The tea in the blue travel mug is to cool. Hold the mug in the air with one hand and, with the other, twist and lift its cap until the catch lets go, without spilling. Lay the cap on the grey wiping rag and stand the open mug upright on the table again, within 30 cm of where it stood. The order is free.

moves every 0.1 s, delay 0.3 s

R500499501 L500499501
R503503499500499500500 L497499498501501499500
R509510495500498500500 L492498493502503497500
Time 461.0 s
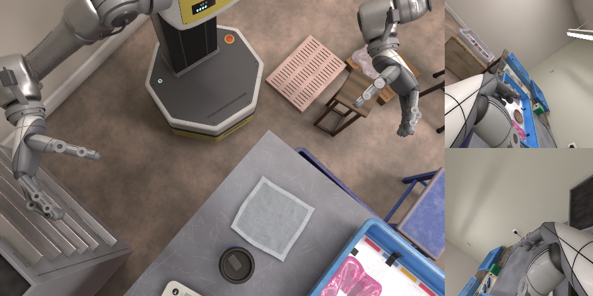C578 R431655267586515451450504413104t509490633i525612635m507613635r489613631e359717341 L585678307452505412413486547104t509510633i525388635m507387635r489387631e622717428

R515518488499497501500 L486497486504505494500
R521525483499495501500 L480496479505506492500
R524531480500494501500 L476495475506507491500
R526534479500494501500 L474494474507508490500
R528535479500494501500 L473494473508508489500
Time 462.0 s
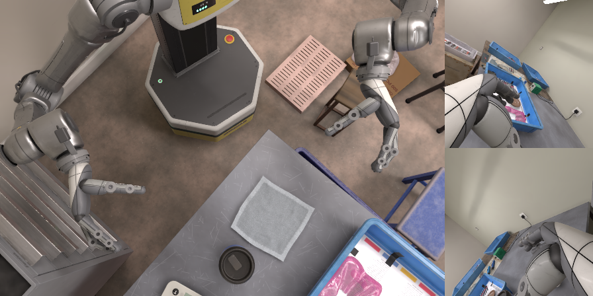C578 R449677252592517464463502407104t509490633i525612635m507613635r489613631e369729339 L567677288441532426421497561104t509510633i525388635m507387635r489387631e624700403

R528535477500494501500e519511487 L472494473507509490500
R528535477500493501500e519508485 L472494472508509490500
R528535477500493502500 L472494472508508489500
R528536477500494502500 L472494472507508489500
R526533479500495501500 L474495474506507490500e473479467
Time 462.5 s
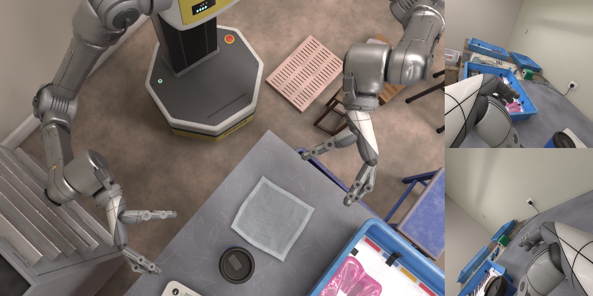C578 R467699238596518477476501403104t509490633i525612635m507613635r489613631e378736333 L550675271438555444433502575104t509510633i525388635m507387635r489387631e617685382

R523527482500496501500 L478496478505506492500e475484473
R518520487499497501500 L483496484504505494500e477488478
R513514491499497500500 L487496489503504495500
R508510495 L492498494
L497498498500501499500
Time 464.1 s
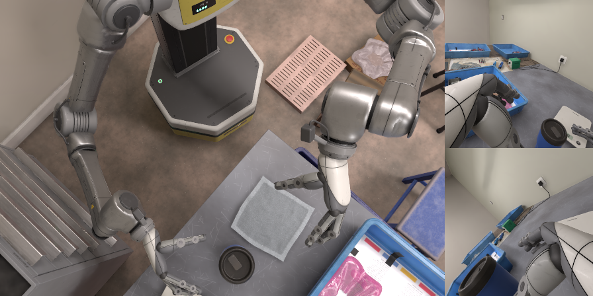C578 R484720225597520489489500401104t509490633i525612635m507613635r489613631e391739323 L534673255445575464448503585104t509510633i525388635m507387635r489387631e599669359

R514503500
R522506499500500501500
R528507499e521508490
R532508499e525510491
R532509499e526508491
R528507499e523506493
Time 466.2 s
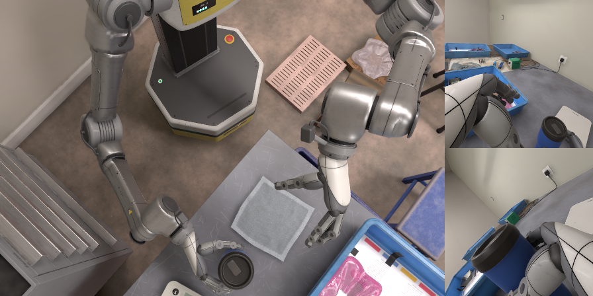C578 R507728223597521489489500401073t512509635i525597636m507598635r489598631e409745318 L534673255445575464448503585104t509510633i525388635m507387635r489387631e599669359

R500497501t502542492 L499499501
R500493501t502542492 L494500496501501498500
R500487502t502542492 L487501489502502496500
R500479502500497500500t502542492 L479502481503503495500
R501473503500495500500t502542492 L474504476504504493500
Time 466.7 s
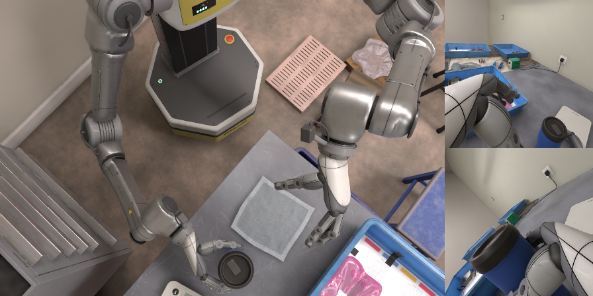C578 R507728223597521489489500401072t511507634i525595636m507597635r489597631e409745317 L534673255445575464448503585104t509510633i525388635m507387635r489387631e599669359

R503467506500493500500t502542492 L470505473505505492500
R505466511500492500500t502542492e499487486 L469505472505505492500
R507472516500493500500t502542492 L473504475504504492500
R508483519500494500500t502542492 L478503480503503493500
R508490517499495500500t501542492 L484502486502502495500
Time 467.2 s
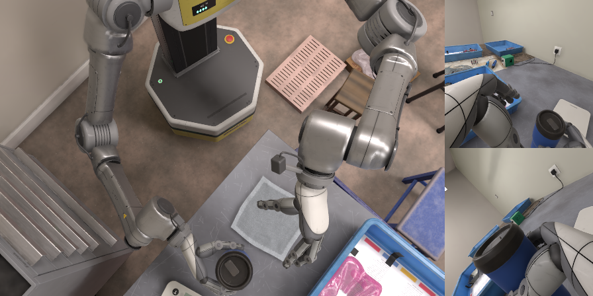C578 R508717224598521496495501400071t512508634i524594636m506596635r488597631e406740312 L522676243451583473454501589104t509510633i525388635m507387635r489387631e583662349

R506494513499496500500t501542492 L489501491501501497500
Rt501542492 L495499496
R501497503t501542492 L499498500499500500500
Rt501542492
Rt501542492r501493500
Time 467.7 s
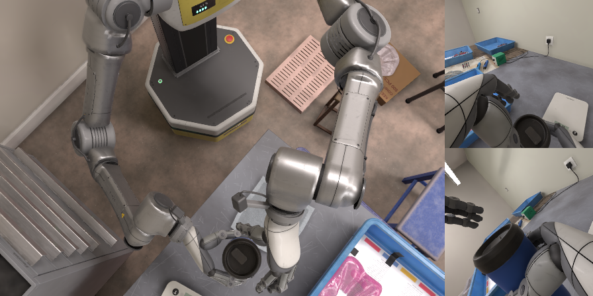C578 R511709232598521506506500400071t512508634i524594636m506596635r488597631e406737310 L511679233459589482460500591104t509510633i525388635m507387635r489387631e562655341

R500498502t501542492
Rt501542491
Rt500542491 L500499503
Rt500542492 L500498504
R500498502500500500500t500541492
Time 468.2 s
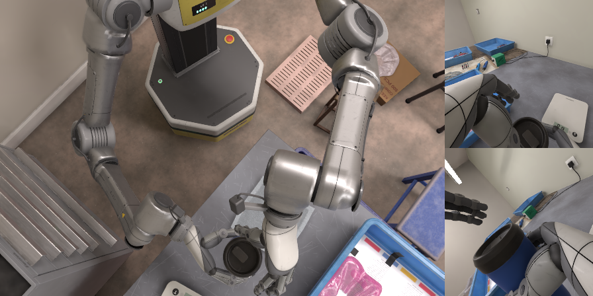C578 R512709232598521506506500400071t512508634i524594636m506596635r488597631e406737310 L511679232459589482460500591104t509510633i525388635m507387635r489387631e562655341

Rt500542492
R500497502t500542492 L500499502
Rt500542492
Rt500542492 L499502501
R500498502499500501500t500542492 L498507499
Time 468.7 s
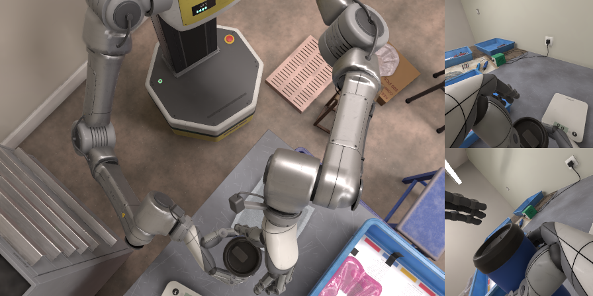C578 R512709233598521506506500400071t512508634i524594636m506596635r488597631e406738310 L511679233459589482460500591104t509510633i525388635m507387635r489387631e562655341

R499498501498500502500t499542492 L497515497
R499497501498500503500t499542491 L497523496500501500500
R499497501498500503500t499542491 L498525497
Rt499542491 L499523500
R500497501499500501500t499542492 L499517502t500497501i500503501m500503500r500504500
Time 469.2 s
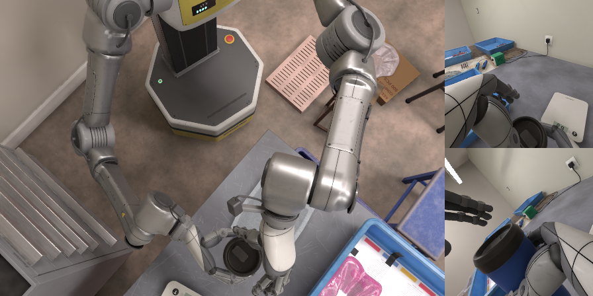C578 R511709233597522506506499400071t512508634i524594636m506596635r488597631e405737310 L510682231459589482460500592104t509510633i525388635m507387635r489387631e560657340

Rt499541492 L500511502t501493501i500507501m500507500r500507500
Rt499542492 L500505502t501491500i500510500m500510500r500509500
Rt499542492r502493500 Lt500499500i500510499m500511500r500510500
Rt498541492 Lt500503500i500509499m500510500r500510500
Rt498541492 Li500504500m500505500r500505500
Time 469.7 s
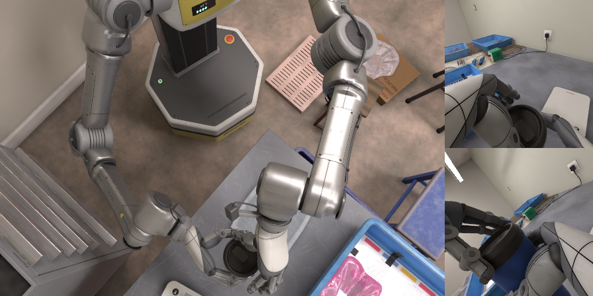C578 R511709232597525505506497400071t512508634i524594636m506596635r488597631e405736309 L509694230459589482460500592100t509507634i525392636m506391635r489391631e560663340

Rt498542492 Li500505500m500505500r500505500
Rt498542492 Li500506500m500505500r500505500
R500498502t498542492 Lm500505500r500505500
Rt498542492 Li500506500m500505500r500505500
Rt498542492 Li500506500m500505500r500505500
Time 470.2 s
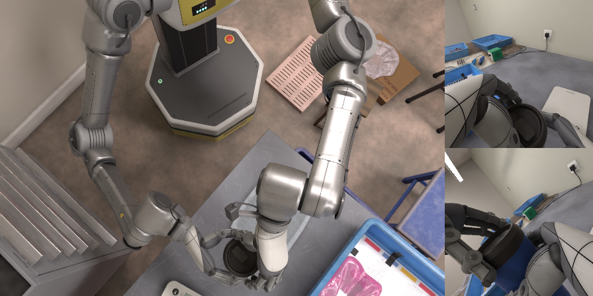C578 R511709232597525505506497400071t512508634i525594636m506596635r489597631e405736309 L509694230459589482460500592089t509509633i525404635m506404635r489403631e560664340

Rt498542492 Li500505500m501500500r500505500
Rt498542491i499478498 Lt500483504i500507500m500503500r500505500
Rt498542491m500490498 Lt501464503i499515498m500508498
Rt498542492 Lt502450501i498523496m499513497
R500497502t497541492 Lt501453500i498525495m500514497r500506499
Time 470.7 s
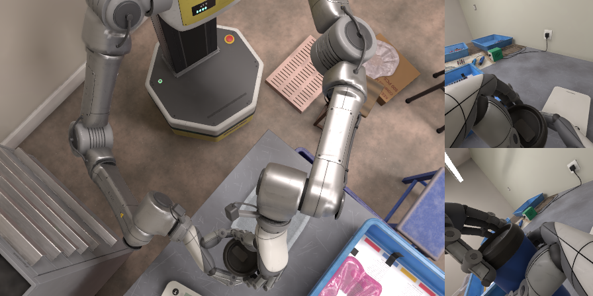C578 R511710232597525505506497400071t512508634i525594636m507596635r489597631e405736309 L509694230459589482460500592083t509510633i525412635m506410635r489411631e560664340

Rt497541492i499477498m500489499 Lt501456500i498526495m500515497r500507499
Rt497541492 Lt501457500r500507499
Rt497541492 Lt501456500
Rt497541492 Lt501456499
Rt497541492 L500498502500499500500t501456499
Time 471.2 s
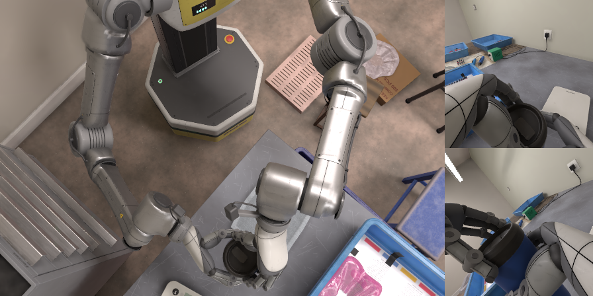C578 R511710232597525506506498400071t512508634i525595635m507596635r489597631e405736309 L509694230459589482460500592077t510504635i525411635m507409635r489415631e560664340

Rt497541492 L500498502500497500500t500456499
Rt497541492 L500498502500495500500t500456500
Rt497541492 L501498503500493500500t500456500
Rt497541492 L501498503500493500500t500456500
Rt497541492 L500498502500494500500t500456499
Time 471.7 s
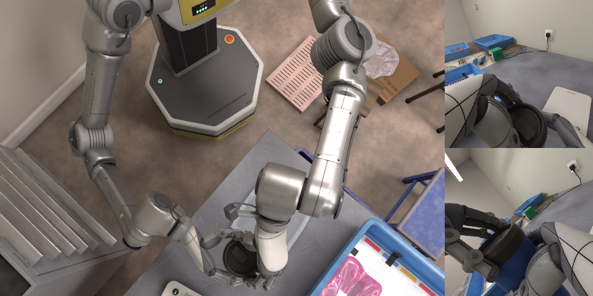C578 R511709232597525506507498400071t512508634i525595635m507596635r489597631e405736309 L509694230459589481459500591077t510504634i526412635m507409635r489416631e560663340

Rt497541492 L500498502500493500500t500456500
Rt497541492 L500498502500493500500t500456500
Rt497541492 L501497502500493500500t500456500
Rt497541492 L501496502500493500500t500456500e491499498
Rt497541492 L501495502500493500500t500456500
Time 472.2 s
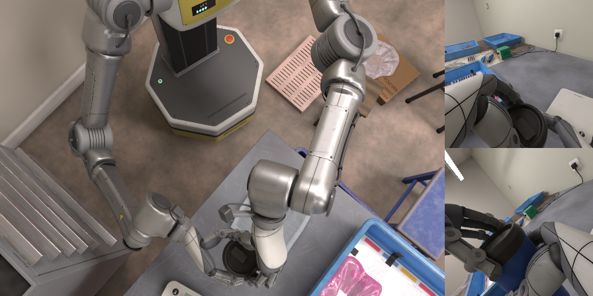C578 R511709232596525507508498400071t512508634i525594635m507596635r489598631e405736309 L509694230461589478451500587077t510504634i526412635m507410635r489416631e560662340

Rt497541492 L500493502500492500500t500456500
Rt497541492 L499492502500493500500t500456500r501502500
Rt497541492 L499491502500493500500t500456500r501501500
Rt497541492 L500489502500493500500t500456500
Rt497541492 L501487503500492500500t500456500r501502500
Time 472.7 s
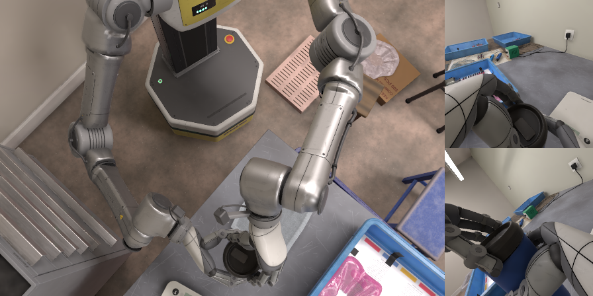C578 R511709232597525507507498400071t512508634i525594635m507596635r489598631e405736309 L510693230464589474442500581077t510504634i526412635m507410635r488417631e558660340

Rt497541492 L500485503500491500500t500457500r501503500
Rt497541492 L500484503500492500500t500457500
Rt497541492 L499485503500493499500t500457500r501502500
Rt497541492 L500491503t500457500r501501500
Rt497541492 Lt500457500
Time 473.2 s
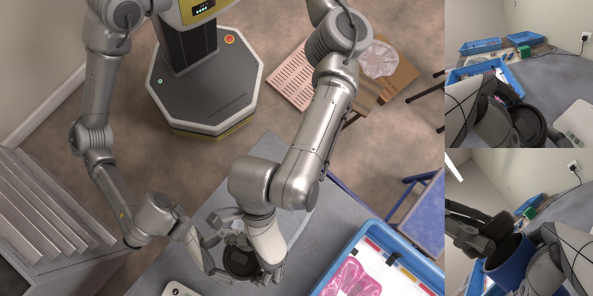C578 R511710232597525506506497400071t512508634i525594635m507596635r489598631e405736309 L510688230467589469431500572077t510504634i526412635m507410635r489416631e554655339

Rt497541492 L501498502t500457500
Rt497541492 L501498502t500457500
Rt497541492 L501499503t500457500
R499498498500501500500t497541492 L503503505t500457500
R498499494500502501500t497541492 L506509507t500457500
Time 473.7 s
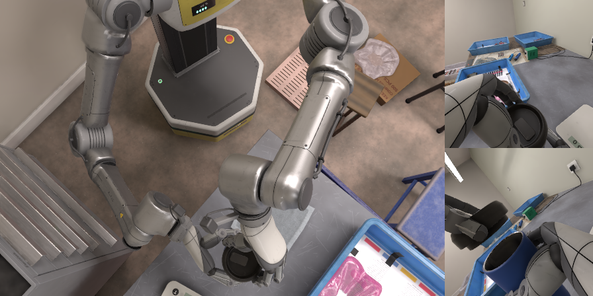C578 R511710232597525505506497400071t512508634i525594635m507596635r489598631e405736309 L510684230470590467426500568077t510504634i526412635m507410635r489416632e551651339

R497504491500504501500t497541492 L511516509500501500500t500457500
R496510490500506501500t497541492 L514522512t500457500
R497518491500508501500t497541492 L518529516501501500500t500457500
R498524494500508501500t496541492 L520534519501502500500t500457500e531527507
R499525498500507501500t496541492e509515513 L522537520501502500500t500457500e531529509
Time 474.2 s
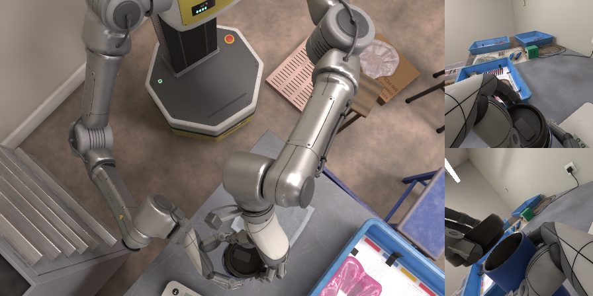C578 R510711229597526502503498400071t512508634i525594635m507596635r490598631e405736309 L512688232470590467427501568077t510504634i526412635m507410635r489416632e556654340

R499522501500505501500t496541492 L522537519501502500500t500457500i497526495r501502499e528528510
R500516502500503501500t496541492 L521537519501502499500t500457500
R500512502t496541492 L520538518501502499500t499457500
R500508502t496541492 L518540517t499457500m499514498r501504500
R500503501t496541492 L517541515501501500500t499457500
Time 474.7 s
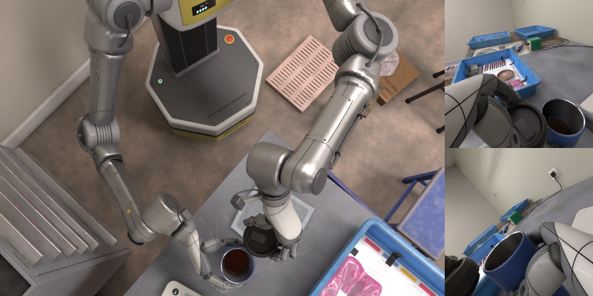C578 R509724225596527491491498400071t512508634i525594635m507596635r490598631e408742315 L523707240469590469429500570077t510504634i526412635m507410635r489416632e574667344

R500501501t496541492 L515542513501502500500t499457500r501503500
Rt496541492 L513542511501502499500t499457500r501501500
Rt496541492m499489498 L509539508t499457500e503526507
Rt496541492 L506533506t499458500
Rt496541492 L503527504t499458500r501502499
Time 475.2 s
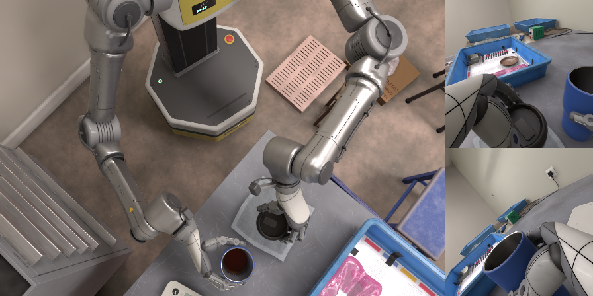C578 R509728225596527490490498401071t512508634i526594635m507596635r490598631e408743316 L533730248470591471431500572077t510504634i526412635m507410636r489416632e585680351

Rt497541492 L502520503t499458500
Rt497541492 L501512502t499458500r501503499
Rt497541492 L500506501t499458500r501504500
Rt497541492r500493500 L500502501t502453498i497525495r499506499
Rt497541492 Lt502453498
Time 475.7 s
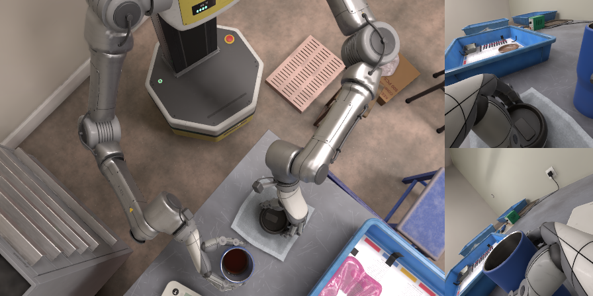C578 R509728225596528489490498401071t512508634i526594635m507596635r490598631e408743316 L536748251470591472432500573077t510504634i526412635m507410636r489416631e586690354

Rt497541492 Lt502454498r500506499
Rt497541492 Lt502454498m500514497
Rt497541492 Lt502454498
Rt497541492 Lt502454498
R501501502t497531495i498483499m500492499r500495500 Lt502454498i498525496
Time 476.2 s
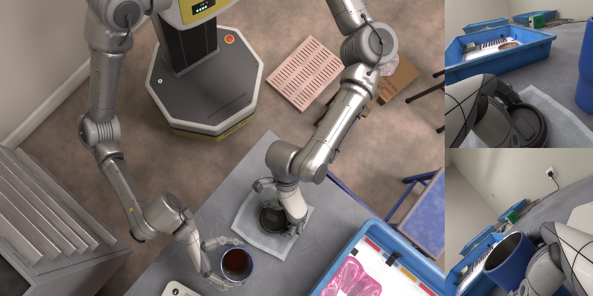C578 R509728225596528489490498401071t512508634i526594635m507596635r490598631e408743316 L536749251470591471432500573077t510504634i525412635m506410636r488417631e586691354

Rt498511500i499494500m500497500r500498500 L500499501t501466501i499515500m500506499r500498501
R501499502t500499500i500500501m499500500r500501500 L500498501t500488502i499496502m500491500r500486501
Ri500500501m500501500 L500496501t499503500i499482501m500482500r501481500
Ri500501500r500501500 L500495501t499507498i499484499m500482499r501484500
Rt500500499m500501500r500501500 L500495501t499510498i499485497r500481498
R501498502t500498500i500502500m500503500r500503500 L500494501t499504499i500494499m500497500r500489499
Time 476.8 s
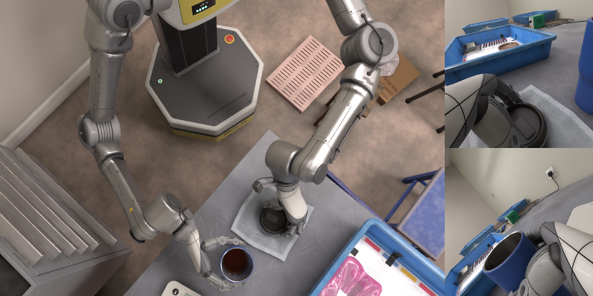C578 R509728225595528490490498401074t511507634i526596635m507597635r490599631e408743316 L536749251470591471432500573079t510501635i526408637m507406636r488412632e586691354

Rt499493500i500505500m500507500r500506500 L500494501r500495499
R499497502t498491500i499509500m499509500r500509500 L500493502
R496497502t499491500i499512499m499510500r499509500 L500490502
R492498502t499492500m499508500r499507500 L500486503i500499500
R484497503t499495500 L501478505499500501500
